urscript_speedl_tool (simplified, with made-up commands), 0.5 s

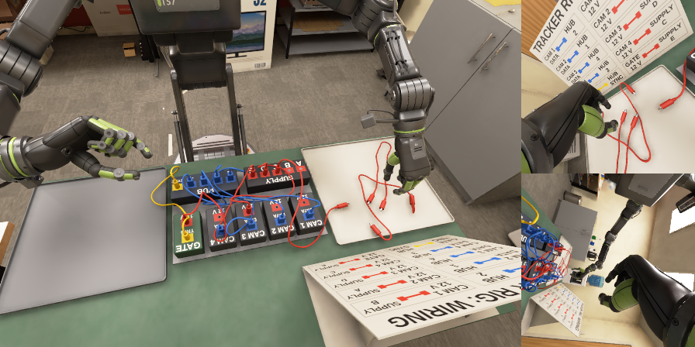R -191 341 248, 92 31 -25, 33 -22 92, 13, tips 15 27 124, 15 67 125, 6 43 74, -10 41 66, -22 39 59. L 365 517 333, 7 100 2, -28 0 96, 14, tips 15 -26 124, 15 -68 125, 7 -43 74, -10 -40 66, -21 -39 59. Base. Camera 625, 4 82 56, 100 -5 0

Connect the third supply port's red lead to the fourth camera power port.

right: speedl(in_tool([0.000, -0.001, -0.001, 0.00, 0.00, 0.00]), a=5)
right: rq_move(220)
right: set_thumb([0.000, 0.000, 0.000])
right: set_index([0.000, 0.000, 0.000])
right: set_middle([0.000, 0.000, 0.000])
right: set_ring([0.000, 0.000, 0.000])
right: set_little([0.000, 0.000, 0.000])
left: speedl(in_tool([0.147, 0.021, 0.030, 0.00, 0.00, -0.07]), a=5)
left: rq_move(218)
left: set_thumb([0.000, 0.000, 0.000])
left: set_index([0.000, 0.000, 0.000])
left: set_middle([0.000, 0.000, 0.000])
left: set_ring([0.000, 0.000, 0.000])
left: set_little([0.000, 0.000, 0.000])
set_base([0.000, 0.000, 0.000])
